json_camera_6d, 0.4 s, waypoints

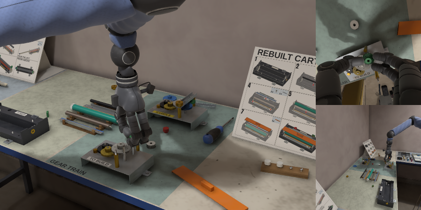R -76 101 1275, 4 90 44, 51 36 -78, 19, tips 0 -23 159, 15 20 160, -15 18 160. Base. Camera 727, -4 -90 -44
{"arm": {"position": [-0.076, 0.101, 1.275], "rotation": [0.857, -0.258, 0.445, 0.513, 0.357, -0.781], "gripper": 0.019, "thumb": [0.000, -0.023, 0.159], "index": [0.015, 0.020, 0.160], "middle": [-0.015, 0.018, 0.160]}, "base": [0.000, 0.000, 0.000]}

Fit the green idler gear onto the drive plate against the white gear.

{"arm": {"position": [-0.076, 0.103, 1.275], "rotation": [0.857, -0.258, 0.446, 0.513, 0.357, -0.780], "gripper": 0.005, "thumb": [0.000, -0.014, 0.154], "index": [0.015, 0.011, 0.156], "middle": [-0.015, 0.013, 0.157]}, "base": [0.000, 0.000, 0.000]}
